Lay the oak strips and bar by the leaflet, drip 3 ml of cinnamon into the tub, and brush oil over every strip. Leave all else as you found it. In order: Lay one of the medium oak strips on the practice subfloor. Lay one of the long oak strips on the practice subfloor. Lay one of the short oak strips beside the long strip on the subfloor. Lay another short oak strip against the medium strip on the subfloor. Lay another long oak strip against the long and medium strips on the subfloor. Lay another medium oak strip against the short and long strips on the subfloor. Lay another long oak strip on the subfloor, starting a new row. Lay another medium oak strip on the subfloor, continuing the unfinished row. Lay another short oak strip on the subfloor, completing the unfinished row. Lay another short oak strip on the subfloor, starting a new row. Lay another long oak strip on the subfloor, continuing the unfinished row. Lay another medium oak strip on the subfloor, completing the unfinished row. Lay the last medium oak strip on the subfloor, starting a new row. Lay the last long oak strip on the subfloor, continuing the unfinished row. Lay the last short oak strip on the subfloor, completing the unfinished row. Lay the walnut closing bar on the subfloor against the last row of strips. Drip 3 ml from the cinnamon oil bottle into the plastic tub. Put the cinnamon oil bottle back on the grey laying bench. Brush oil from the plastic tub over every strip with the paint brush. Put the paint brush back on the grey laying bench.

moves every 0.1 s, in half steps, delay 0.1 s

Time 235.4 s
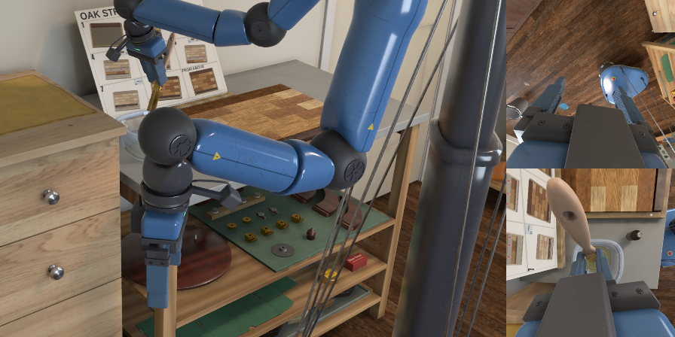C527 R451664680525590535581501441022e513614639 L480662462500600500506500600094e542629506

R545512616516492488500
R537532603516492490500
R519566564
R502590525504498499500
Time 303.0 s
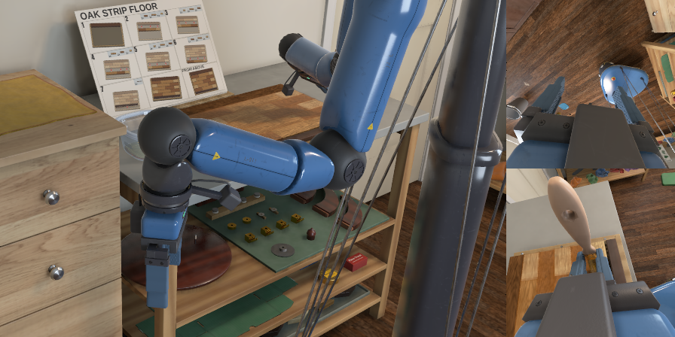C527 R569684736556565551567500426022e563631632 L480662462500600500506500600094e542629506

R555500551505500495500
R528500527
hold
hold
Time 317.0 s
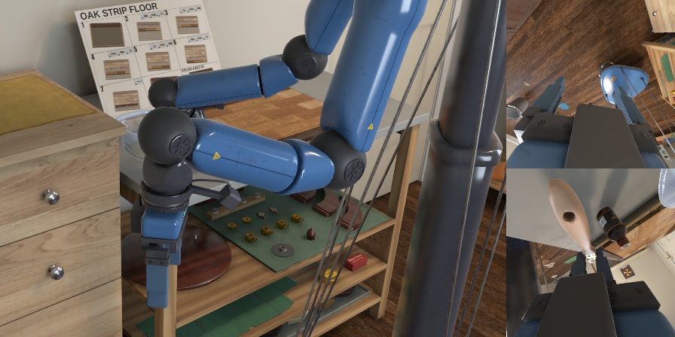C527 R491697649553573543464473589022e535626625 L480662462500600500506500600094e542629506

R492526489475458478500
R495530493480470485500
R496532497487482490500
R498532498495490495500
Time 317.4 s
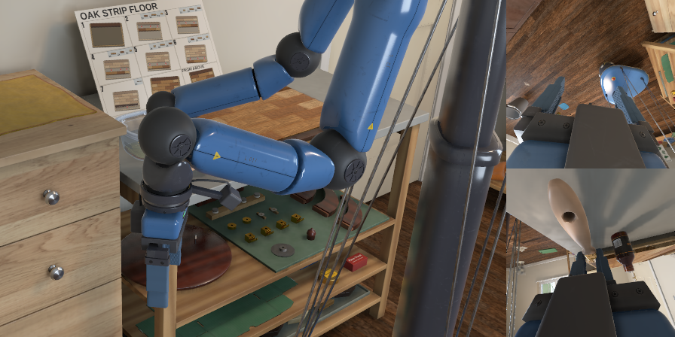C527 R490703647551573545436497577022e531625624 L480662462500600500506500600094e542629506

R498526500498496500518
R500514500500500502500
hold
hold
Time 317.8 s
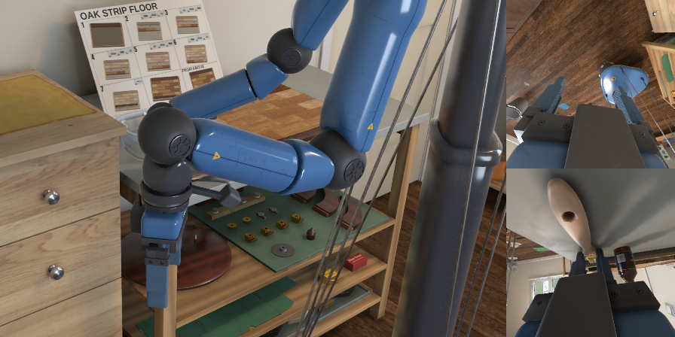C527 R490709647551573546433500574030e527623623 L480662462500600500506500600094e542629506

hold
hold
R500488500
R500474500500500500540
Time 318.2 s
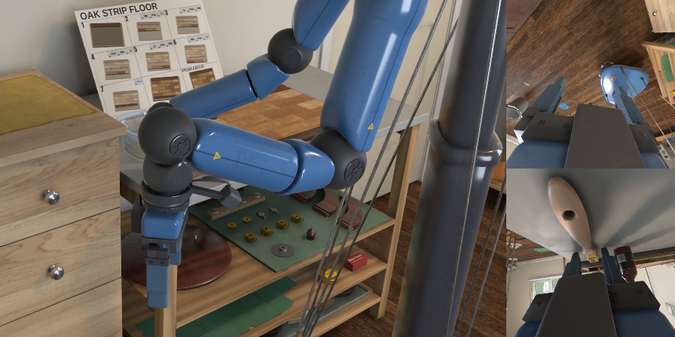C527 R490709647551573546433500574040e527623623 L480662462500600500506500600094e542629506

R502454500501500506540
R505438497504500513540
R512428490505500519540
R517424484505500523540
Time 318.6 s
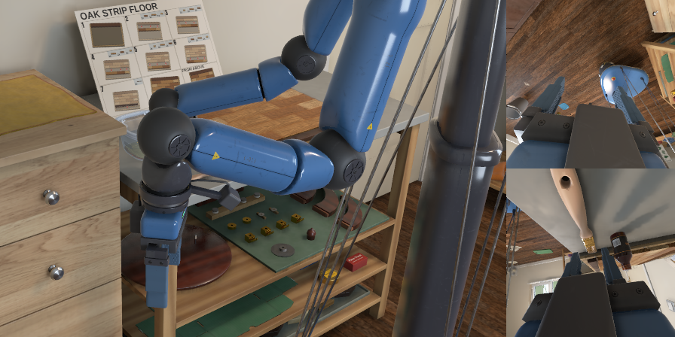C527 R490699646547575547433496574048e537627624 L480662462500600500506500600094e542629506

R519428485506500527532
R516440486507500531500
R512458490506500525500
R505480497502500512500
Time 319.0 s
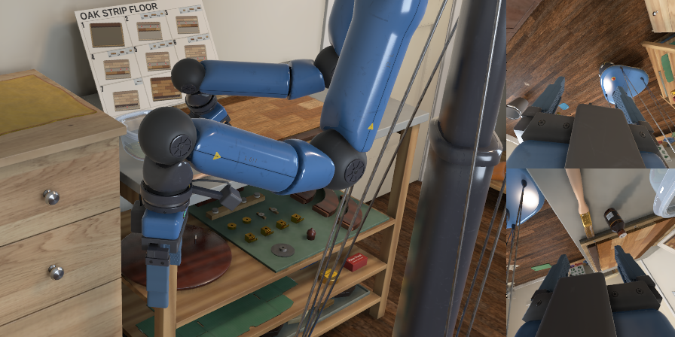C527 R493684643529582550436478573093e555631624 L480662462500600500506500600094e542629506

R500496500
hold
hold
hold
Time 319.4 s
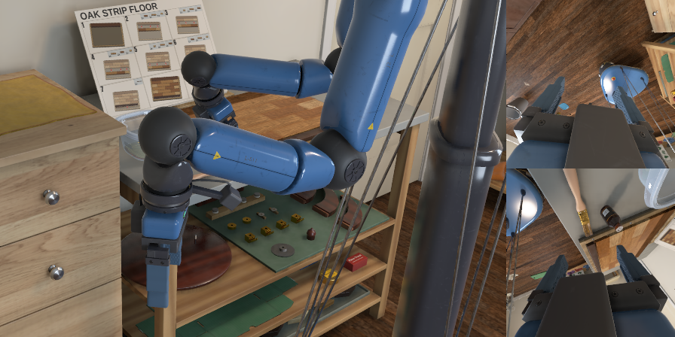C527 R494681643525583550437474573094e558631624 L480662462500600500506500600094e542629506

hold
hold
hold
hold
